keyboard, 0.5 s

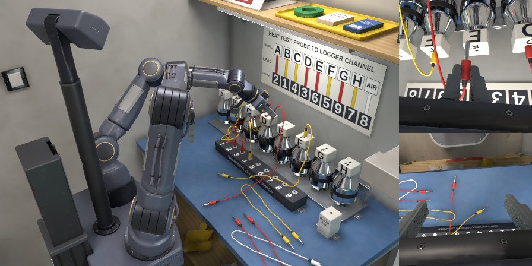R -95 684 1092, 0 100 0, -55 0 83, 110. L 254 737 1286, 66 73 16, -24 0 97, 12. Base. Camera 1030, -3 54 84, 100 5 0

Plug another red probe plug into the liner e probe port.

L> d56 f15 w37 i2 l9 x12
